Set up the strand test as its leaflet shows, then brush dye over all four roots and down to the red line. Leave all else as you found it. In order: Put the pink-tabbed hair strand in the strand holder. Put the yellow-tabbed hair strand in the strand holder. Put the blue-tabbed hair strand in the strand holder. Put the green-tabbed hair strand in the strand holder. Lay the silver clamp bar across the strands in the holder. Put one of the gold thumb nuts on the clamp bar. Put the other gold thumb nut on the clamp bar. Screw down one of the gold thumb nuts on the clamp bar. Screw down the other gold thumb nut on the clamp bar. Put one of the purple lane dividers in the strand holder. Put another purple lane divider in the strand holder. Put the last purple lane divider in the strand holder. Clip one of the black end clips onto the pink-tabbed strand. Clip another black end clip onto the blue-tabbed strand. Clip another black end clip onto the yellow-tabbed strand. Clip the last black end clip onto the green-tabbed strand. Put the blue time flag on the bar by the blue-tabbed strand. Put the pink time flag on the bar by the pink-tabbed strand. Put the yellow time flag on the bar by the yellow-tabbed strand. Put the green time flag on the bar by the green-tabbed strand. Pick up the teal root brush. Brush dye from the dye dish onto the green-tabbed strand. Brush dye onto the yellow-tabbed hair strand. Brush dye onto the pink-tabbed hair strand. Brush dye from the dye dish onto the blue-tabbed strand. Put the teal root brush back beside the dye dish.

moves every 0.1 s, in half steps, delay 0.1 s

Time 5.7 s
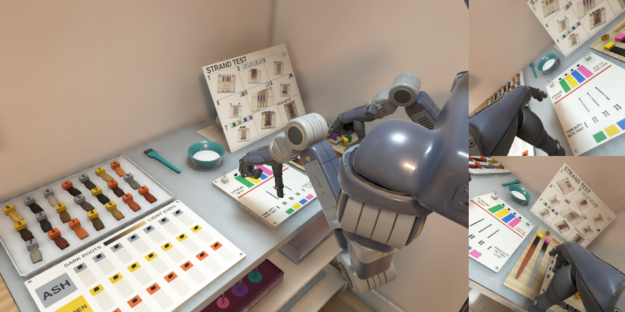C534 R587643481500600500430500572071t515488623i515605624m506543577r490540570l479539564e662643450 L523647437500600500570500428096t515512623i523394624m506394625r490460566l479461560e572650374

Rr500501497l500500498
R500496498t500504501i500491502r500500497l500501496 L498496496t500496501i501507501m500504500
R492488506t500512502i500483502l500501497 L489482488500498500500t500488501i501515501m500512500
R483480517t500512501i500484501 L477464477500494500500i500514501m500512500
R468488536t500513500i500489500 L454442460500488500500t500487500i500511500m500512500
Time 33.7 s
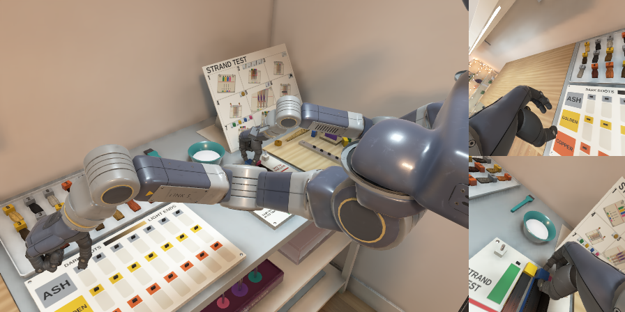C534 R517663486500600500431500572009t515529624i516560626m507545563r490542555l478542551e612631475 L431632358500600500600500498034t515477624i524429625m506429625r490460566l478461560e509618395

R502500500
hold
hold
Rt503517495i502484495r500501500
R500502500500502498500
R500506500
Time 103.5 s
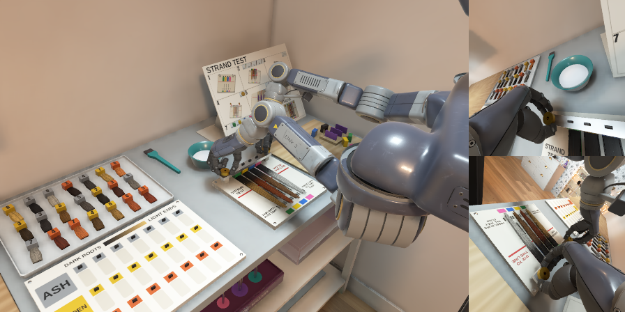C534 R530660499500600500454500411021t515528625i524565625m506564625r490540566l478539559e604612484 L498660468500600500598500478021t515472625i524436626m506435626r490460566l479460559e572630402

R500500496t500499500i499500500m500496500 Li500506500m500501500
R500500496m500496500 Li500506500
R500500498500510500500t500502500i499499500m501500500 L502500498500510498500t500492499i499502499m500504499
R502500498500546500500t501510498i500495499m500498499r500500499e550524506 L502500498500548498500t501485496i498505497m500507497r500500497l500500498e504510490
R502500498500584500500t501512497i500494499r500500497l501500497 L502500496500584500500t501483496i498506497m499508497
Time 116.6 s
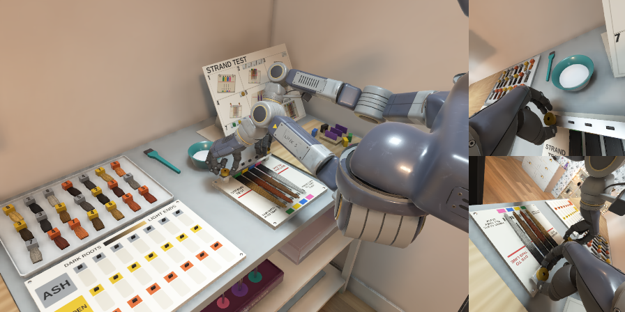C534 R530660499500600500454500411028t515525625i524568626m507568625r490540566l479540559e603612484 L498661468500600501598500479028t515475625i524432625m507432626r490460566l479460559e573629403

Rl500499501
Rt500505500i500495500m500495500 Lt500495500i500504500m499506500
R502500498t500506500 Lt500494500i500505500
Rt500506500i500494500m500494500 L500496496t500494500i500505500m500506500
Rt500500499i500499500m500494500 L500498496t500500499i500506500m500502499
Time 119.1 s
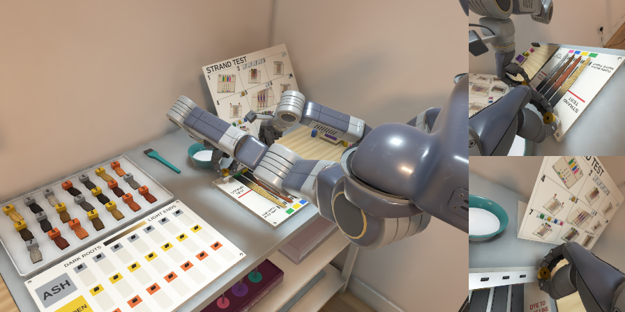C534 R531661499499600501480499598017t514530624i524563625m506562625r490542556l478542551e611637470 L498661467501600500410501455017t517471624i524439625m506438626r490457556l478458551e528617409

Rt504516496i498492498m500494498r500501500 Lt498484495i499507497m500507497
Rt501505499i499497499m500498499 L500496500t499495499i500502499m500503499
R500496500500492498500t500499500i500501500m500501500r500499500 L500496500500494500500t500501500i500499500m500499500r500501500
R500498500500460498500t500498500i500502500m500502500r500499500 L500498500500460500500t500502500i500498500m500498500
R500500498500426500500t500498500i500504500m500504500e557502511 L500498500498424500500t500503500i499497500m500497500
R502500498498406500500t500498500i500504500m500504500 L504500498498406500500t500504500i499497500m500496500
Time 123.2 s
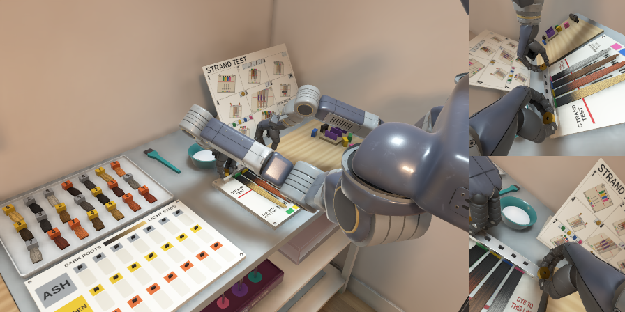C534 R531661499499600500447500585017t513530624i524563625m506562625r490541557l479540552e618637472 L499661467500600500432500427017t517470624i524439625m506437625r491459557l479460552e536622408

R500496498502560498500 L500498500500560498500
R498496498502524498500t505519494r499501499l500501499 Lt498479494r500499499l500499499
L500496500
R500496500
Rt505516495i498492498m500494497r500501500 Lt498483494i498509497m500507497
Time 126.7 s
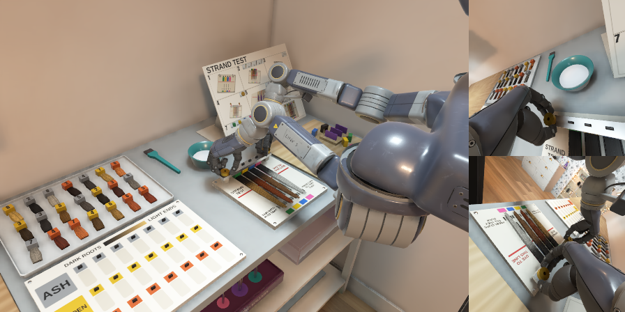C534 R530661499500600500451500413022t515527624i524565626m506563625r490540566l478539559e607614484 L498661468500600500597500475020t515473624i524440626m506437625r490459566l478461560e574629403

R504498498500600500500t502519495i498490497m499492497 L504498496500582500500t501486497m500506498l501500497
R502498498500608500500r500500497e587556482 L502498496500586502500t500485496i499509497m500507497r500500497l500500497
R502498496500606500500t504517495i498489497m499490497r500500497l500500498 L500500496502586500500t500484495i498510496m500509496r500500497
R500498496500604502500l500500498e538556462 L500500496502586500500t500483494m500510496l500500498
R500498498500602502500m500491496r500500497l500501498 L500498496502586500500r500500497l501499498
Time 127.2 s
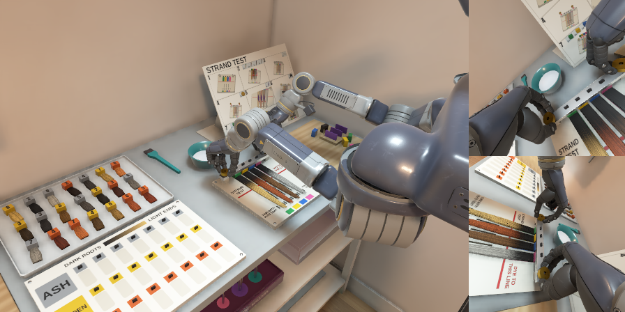C534 R531661499500600500401500489017t514530624i524564626m505562625r490540561l479540555e627630479 L498661468501600500552499414017t516471624i524440625m506437625r490460561l479460555e567633401

R502498498500602500500t504518494r500501497l500501498 L500498496502584500500l501499498e439488521
R500498496500604498500 L500498496502584500500r500499497l500499498
R500498496502606500500i498489496r500501498l500501498 L500498496500586498500
R500498496502606500500 L498498496500588498500i499509497m499508497l500500498
R500498498500606498500m500493497r500501498l500501498 L498498496502588500500r499499498l500499498e417462522
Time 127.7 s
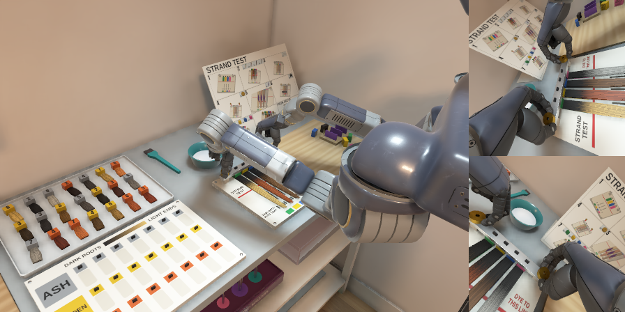C534 R531661499499600500437500577017t514530624i524563625m506561625r490541558l478541552e620637472 L499661468500600499473500404017t516472624i523440625m506438625r490459557l479459553e549628406

R500496498500584498500 L498498496502568500500
R500496498502540500500 L498498498500532498500
R500496498502510500500 Lt498482495r500499500
hold
L500498498500500500500
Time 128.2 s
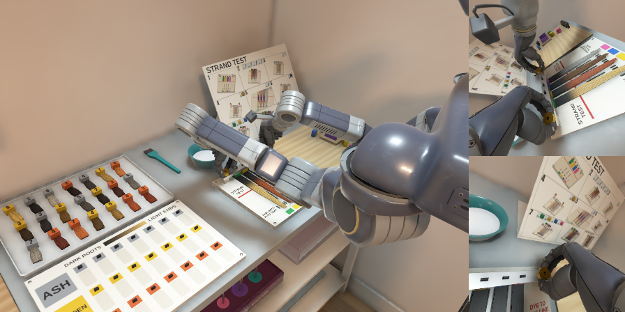C534 R531661499499600500480499598017t514529624i523563625m506561625r490542556l478542551e611637470 L499661467501600500438501422017t517471624i524440625m505438625r490458556l478458551e541624408

hold
Rt503514496i499492498m500494498r499501500 Lt498487496i499507498m500506497
Rt501505499i500497499m500498499r500501500 L498496498t499496499i500502499m500502499
R500494498500492500500t500499500i500501500m500501500r500499500 L498496500500494500500t500501500i500499500m500499500
R500496498500456500500t500498500i500502500m500502500r500499500 L498498500500466500500t500502500i500498500m500498500
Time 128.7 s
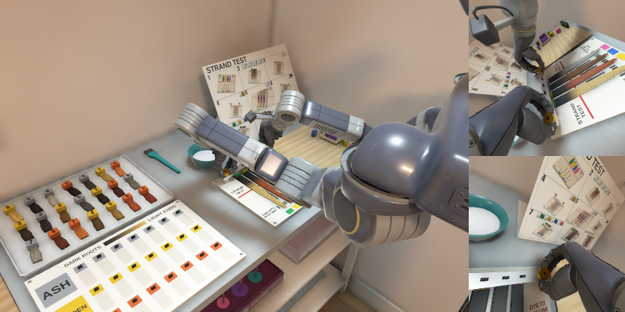C534 R531661499499600500477500597020t514528624i524563625m506562625r490542556l478542551e612636470 L498661468501600500439501421019t517472624i524439625m506437625r490457556l478458551e541624408

R500500498500418498500t500498500i500504500m500504500e563504511 L500500500500434500500t500503500i500497500m500497500
R502500498500402498500t500498500 L502500498498422500500t500503500i500497500m500497500
R502500498500398500500 L502498498498420500500t500502500e569524485
R500500498500396502500 L500500498500420500500t499500500i499497500m500498500r500501502l500501501
R500498498500398500500t501500500i500501500m500502500r500500503l500498504 L500500498500422500500l500502504
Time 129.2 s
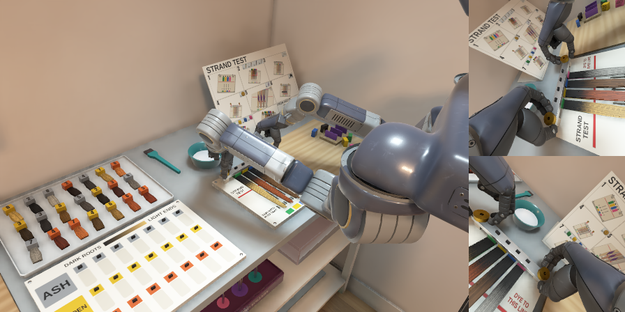C534 R531661499500600501410500543026t514525624i524567625m506565625r490542556l478542551e627635474 L498661468501600500505500400027t516476624i524434625m506433625r490458556l478458551e559632404

R500498498498400500500r500499503l500499503 L500500498500424500500i500498500r500502506l500501503e557506483
R500498498498402500500m500502500r500499507l501498506 L500498498500424500500m501499500r500501504l501501505
R500500498500400500500l500500503 L500498498498422500500i500499500
R498498496500402502500l500500503 L500500498498426500500r500500502l500500503
R498496496498436502500r500500502l500500502 L500498500500452500500r500500502l500500502
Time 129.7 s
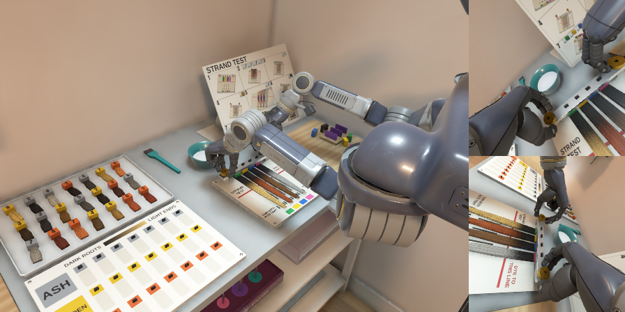C534 R531661499500600501412500452027t514525624i524568625m506568625r490540563l478540557e620624482 L498661468501600500571500429028t516475624i524432625m506432625r490459562l478460557e572632400

Rr500500502 Lr500500502
Rr500500502 Lr500500502
Rl501500501 L502498498500500502500t499499500r500500502l501500501
hold
Rl500499501 L500500498500500500500r500500501l500501501
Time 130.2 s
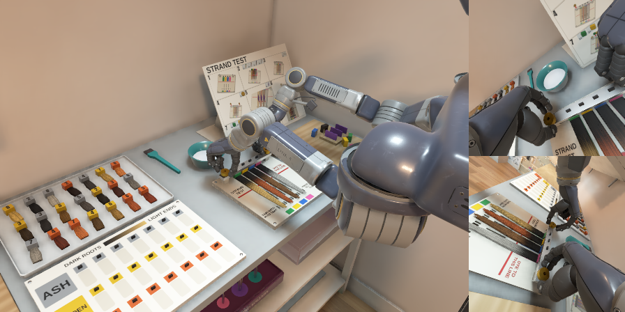C534 R530661499500600500418500443027t514525624i524568625m506568625r490540566l479540559e617622483 L498661468500600500576500435028t515475624i524432625m507432625r490459565l479460559e573632400

Rt501503500i500497500m501497500l500499501 Lt500497500i500503500m500503500
Rt501504500i500495500m501496500 L500498496t500495500i500505500m500505500
Rt500504500i500495500m500496500 Lt500501500
Rt500501500i500495500m500496500 Lt500501500i500505500m500505500
Rt500503499i500498499m500499499 Li500505500m500502500
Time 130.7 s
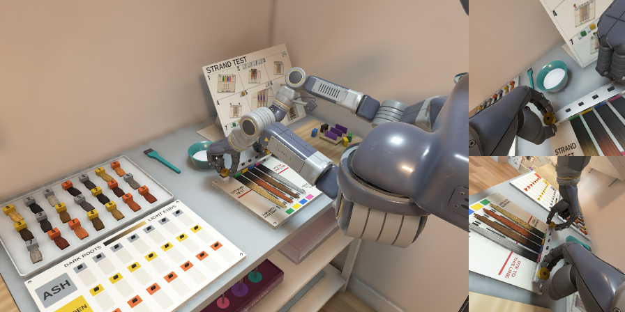C534 R530661499500600500418500443021t515528624i524564626m506564625r490540566l479539560e617622483 L498661468500600500576500435023t515475624i524437625m507436625r490460566l478461560e573632400

Rt501513497i499494498m500495498r500500498l500500498 Li500505500m500499500
R502498498502502500500t502522493i498490496m499491496r500500497l501500497 L500500498500502500500t500496499i500501499m500502499
R502498498502522500500t503525491i498488496m499489496 L502500496500520500500t501487497i499505498m499507498r500500499l501499498
R500498498500546500500i498487496m499489496r500500497l501501497e532520493 L502500496500542500500t501484496i499506497m499508497r500500497e484502505
R500498498500556500500i497486496m500490496r500500497 L500498496500556500500t501483496i498508498m499508497l501499497
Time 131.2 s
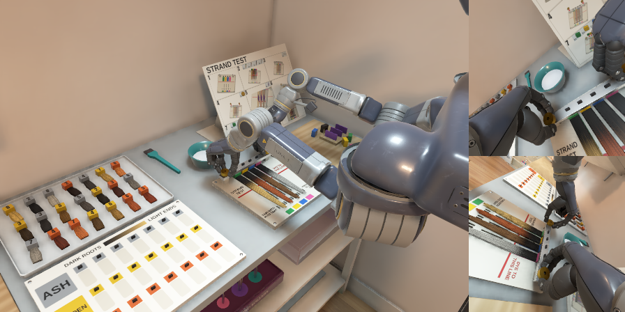C534 R531661499500600500409500459017t515531624i525563625m506562624r490540563l479539557e621625482 L498661468500600500565500424019t516472624i524439625m506438625r490460564l479461558e571632401

R500498498500560500500t503523492l501500498 L500498496502560498500t500482495i498509497m500509496r500500497
R500498498500560500500r500500497l500500498 L500498496502560500500r500500497l500500498
R500498498500560500500 L500500498500560500500t500480494i498511496m500510496l500500498
R500498498500560500500r500501497l500500498e513516487 L498498498500560500500t500478493i498512496m500511495r500500497l500500498e455486520
R500498498500558500500 L498498496502558500500t500476492m499512495l500499498
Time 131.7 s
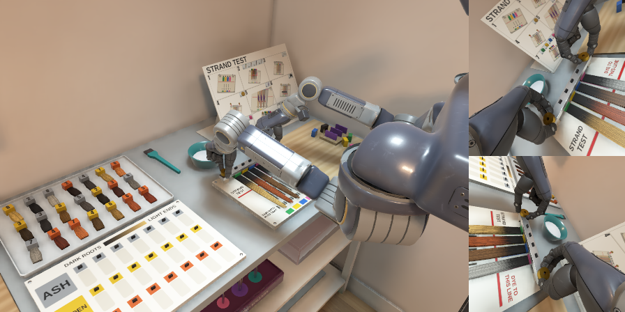C534 R531661499500600500401500515017t514531624i524563626m506562624r490540559l479540553e628632477 L499661468500600500513500401018t517472624i523440625m506439625r490460560l479460555e561632403

R500498500500538500500l500501498 L498498496502538500500r500499497l500499498
Rt504521493i498487496m500492497r499501498 Ll500499498
R500498500502502500500t505522492i498487495m500491496
Rt506524492i497486495m500490496r499501499l500501499 Lt497477492i498513495r500499498l500499498
Rr500502499
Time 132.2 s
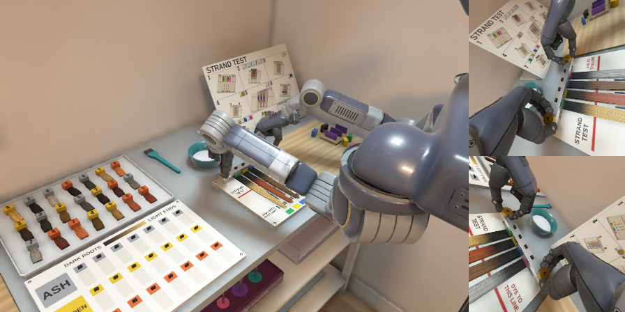C534 R531661499499600500405499531017t513530624i525563625m506562625r490542556l478541551e628633476 L499661468500600501496501400017t518471624i523439625m505439625r490459557l478459552e557631405

R500498500500504500500 L498498498500502500500
R500498500500522500500 L498498498500520500500t496477491r499499499
R500500498500544498500 L498500498500540500500
R500500496500554498500t506518494i499489497m499495498 L496500498500550500500
R500500496500556500500e478506493 L496498496500554500500t495477492
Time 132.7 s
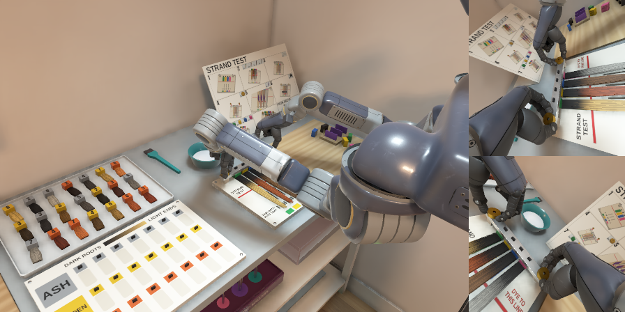C534 R531661499500600500417500556017t512530624i524563625m507561624r490543556l478541551e626635474 L499661468500600500470500404017t518472624i523439625m505440625r490457556l478458551e550629406

R500500498500556500500t509520493i498488496m499493497 L498498496500554500500
R500500498500554500500t510523492i497487495m500492496 L498498498500550500500
R500498496500536500500t510524491m500491496 L500498496500534500500t496478492m501509496
Rt511524491m500493497
hold
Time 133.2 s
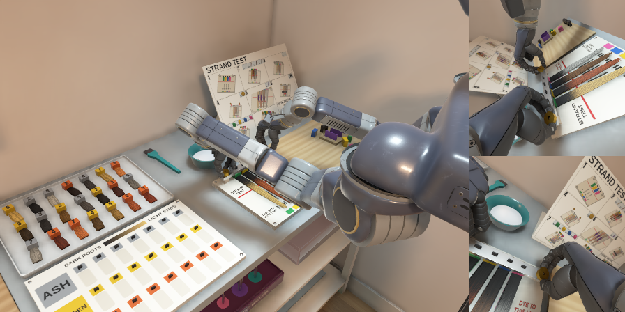C534 R531661499500600500443500582015t511531623i524562625m506561624r490543556l478541551e621637472 L498661468500600500439500421017t516471624i524438625m505441625r490457556l478458551e540625408

R498498496
R498498496500502500500
R498498496500516500500t513524491i497486495m499492497
R498498496500532500500
R498498496500540500500
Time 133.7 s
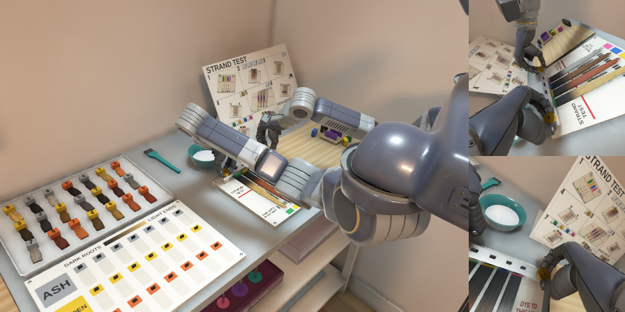C534 R531661499499600500454499589014t511531623i525562625m505559624r490543556l478541551e618637472 L498661468500600500439500420017t516471624i524438625m505440625r490457556l478458551e540625408

R498498496500540500500t514524491m500495498
R496498496500526500500
Re488490507
Rt516524490i496485494 Lt495478492
hold
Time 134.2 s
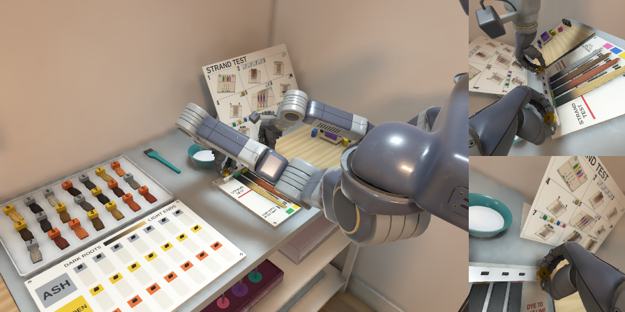C534 R531661499499600500472499596014t510531623i524562625m505559624r490543556l478541551e614636472 L498661468500600500439500420017t515471624i524438625m505440625r490457556l478458551e541625408

Rt514520494i497488496m500497499 Lt496482494i498511496m500507496
Rt505508499i499495499m500499500 L500500496t499493499i499504499m500503499
R498500496t500499500i501500500m500501500 Lt501501500i500499500m500499500
Rt500498500i501502500m500502500 Lt501502500i500498500m500498500
R498498496t501497500i500503500m500503500 L502498498t500503500i500497500m500497500
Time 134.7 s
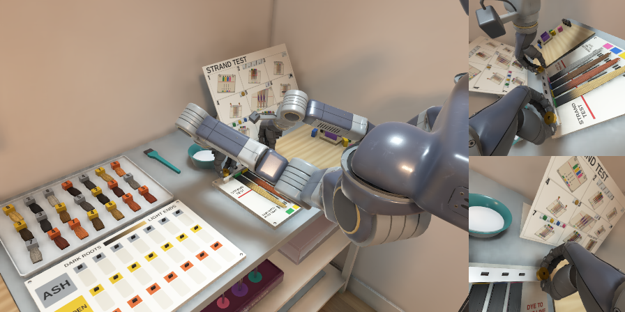C534 R531661499499600501472499596018t509529623i525564626m505560624r490543556l478541551e614636472 L498661468500600500439500421020t516473624i524436626m505438625r490457556l478458551e540625408

R498496496t501496500i500504500m500504500 L502496498t500504500i500497500m500496500
R500494498t504489500i500510500m500513501r500499502l500499501 L500492496t500507500i500492500m501490500r500502503l500501501
R508486502500498498500t506479500i500518500m501524500r500498506l501498505 L496476490500496500500t500504500m501491500r500502506l501502505e502490508
R520478509500494498500t504484501i499516500m501521501r500498504l500499504 L491458482500490500500i500496500m501494500r500501504l500502504e504486510
R541482522500490500500t502491500m501511500r500498507l500500505 L480436463500480500500r500500507l501502506
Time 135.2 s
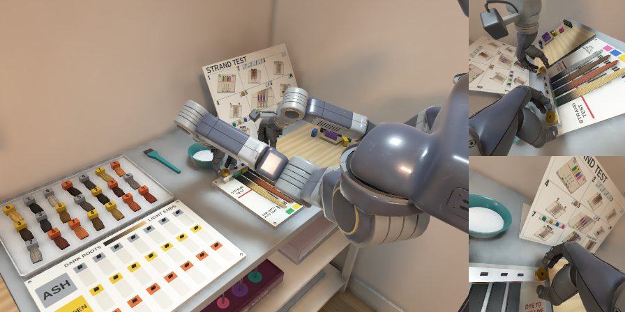C534 R533658500500600500470500595056t514511624i524581626m506583625r490541560l478540554e615635473 L497656466500600500442500418036t516479624i524428626m506428625r490459560l478460555e541623409

R561492531500486500500l500499504 L465420438500466500500
R578502541500482500500t501500500m500499500r500499505l501499504 L452412416500454500500l501500504
R586512546500480500500r500500502e585520482 L444412404500446500500r500500502e486482507
R576528541500482500500r500500501e577520476 L439428401498444498500l500500501e480482507
R560540533500484500500 L437448401498444498500e472490501
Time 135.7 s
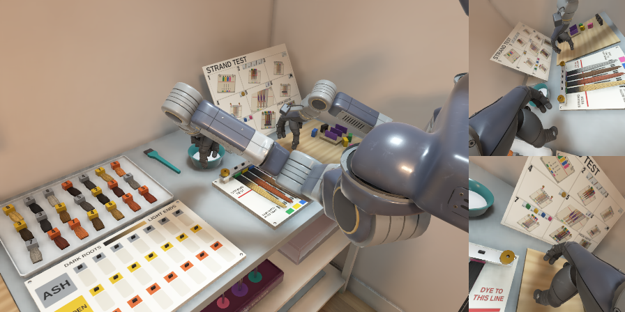C534 R553660512500600500455500589060t515509624i524584626m506584625r490540566l479539559e635640469 L484634444500600501482501402036t516479624i524428626m506428625r490459566l479461559e540620410

R537536520500490500500 L435472399498442500500e472500493
R518524509500496500500 L437492399498442500500e475506489
R506512500 L439500399500444500500e473508487
L439500399500444500500e469508485
R502498498 L439500401498444500500e465504486
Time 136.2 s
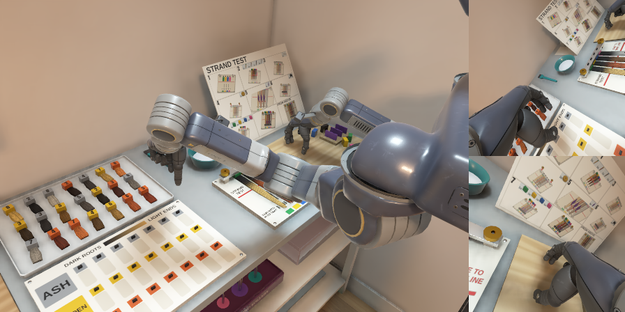C534 R558667515500600500451500587060t515509624i524584626m506584625r490540566l479539559e640643464 L466630416501600501537501407036t516479624i524428626m506428625r490460566l478461560e532622407

L439500401498444500500e465502486
L439500401498442500500e463500486
L441500401500442500500e463498486
L441500401500444500500e461496484
L439500401498444500500e459494482
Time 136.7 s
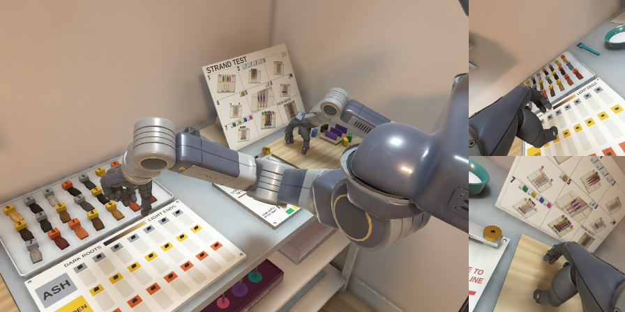C534 R558667515500600500451500587060t515509624i524584626m506584625r490540566l479539559e641643464 L450631389501600501580500441036t516479624i524428626m506428625r490460566l478461560e521621403

L440500403498444502500e459492480
L442500403498444502500e461492480
L446500408498448500500e461490478
L450502418500452500500e465492478
L463510440500464502500e479500483
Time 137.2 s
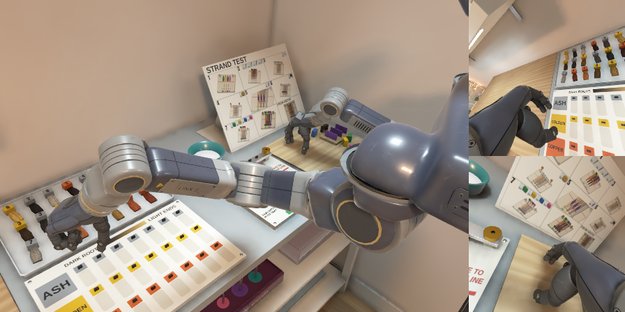C534 R558667515500600500451500587060t515509624i524584626m506584625r490540566l479539559e641643465 L434631363501600501599499488036t516479624i524428626m506428625r490460566l478461560e510618397

L478518461498478502500
L491514482
hold
L502498500500500500500
L502498500
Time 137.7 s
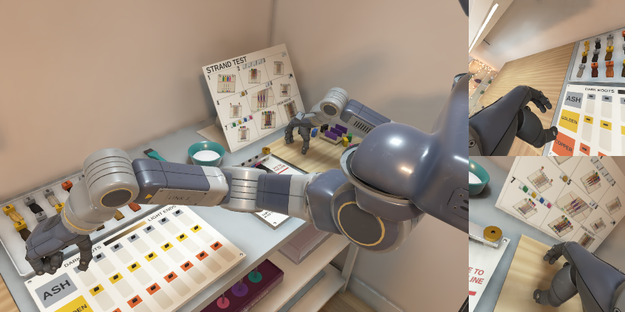C534 R558667515500600500451500587060t515509624i524584626m506584625r490540566l479539559e641643465 L431634358501600500600499498036t516479624i524428626m506428625r490460566l478461560e508619395

hold
hold
R502498500
L502498500
R502498500
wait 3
Rt500498500i499503500m500496499
Rt500492501i497509501m499483491
Rt500485500i494516500m499464471
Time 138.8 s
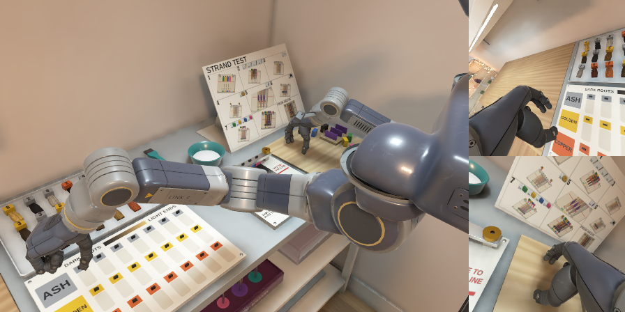C534 R558666515500600500451500587061t515508624i523586626m506582624r490540566l479539559e641643465 L431634358501600500600499498036t516479624i524428626m506428625r490460566l478461560e509619395

Rt500482499i493517498m500467459
Rt500487498m501479462
hold
Rm501498491
Rm500500496
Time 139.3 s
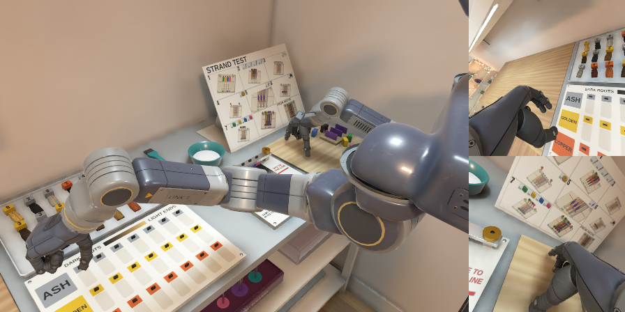C534 R558666515500600500451500587071t515488623i516605624m506543577r490540566l479539559e641643465 L431634358501600500600499498036t516479624i524428626m506428625r490460566l478461560e509619395

R502498500t500507501i499497501m500500498
R512484505500496500500t500516501i499489501
R525468513500494500500t500515501i500488501
R547460524500490500500t500511500i500488500
R568462537500484500500t500505500i500495500
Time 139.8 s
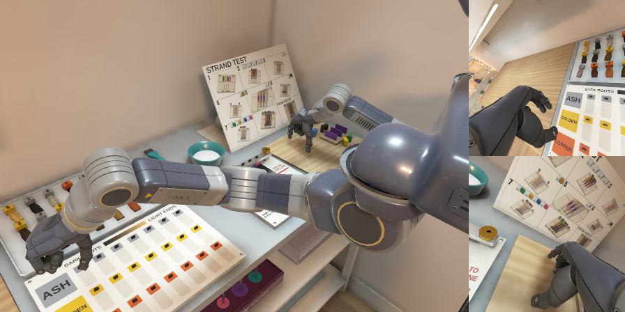C534 R562662517500600500448500585050t515503624i515593625m506543574r490540566l479539559e644641466 L431634358501600500600499498036t516479624i524428626m506428625r490460566l478461560e509619395

R584474546500480500500i500499500
R594490552500476500500t500508500i500493500m500500499e556486491
R590498550500478500500t500501500i500497500m500500501e550484492
R580500544500482500500t500507500i500492500m500500499e538484494
R557502531500486500500t500497500i500501500m500500501
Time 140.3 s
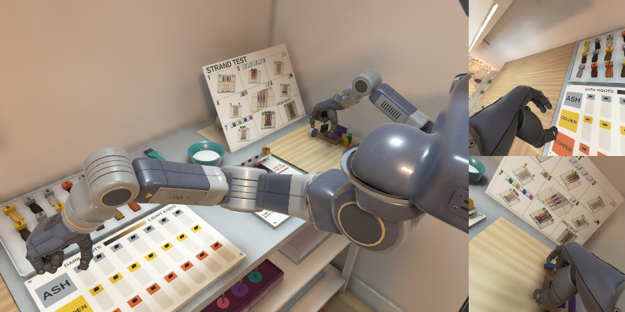C534 R585658531500600500432500574040t515510624i515586625m506543574r490540566l479539559e657637464 L431633358501600500600500498036t516479624i524428626m506428625r490460566l478461560e509619395

R535508518500490500500
R516506507
hold
hold
L502498498
hold
